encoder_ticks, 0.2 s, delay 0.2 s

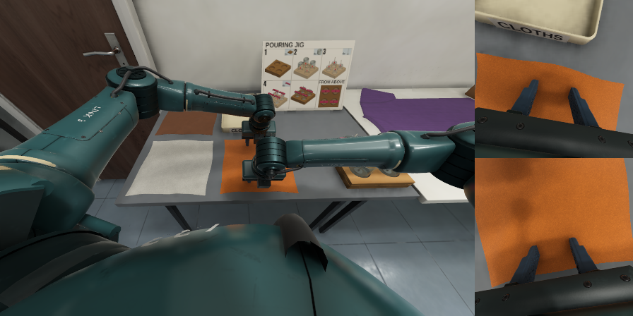R joints 87 11 -103 109 -118 76 -94, 402 42 16, 33 9 -94, 30 -95 1, 51. L joints 89 21 -105 83 70 -72 86, 566 91 18, 33 10 -94, 29 -96 1, 51. Torso joints 305. Base. Head 17 49. Camera 104 23 451, 63 19 -75, 29 -96 0
3033,2176,871,3283,700,2913,978,51,3061,2281,858,2996,2845,1227,3025,51,305,0,0,2048,2243,2602

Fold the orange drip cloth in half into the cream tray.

3028,2175,867,3279,697,2908,977,51,3054,2279,855,2991,2839,1232,3026,51,305,0,0,2048,2241,2602
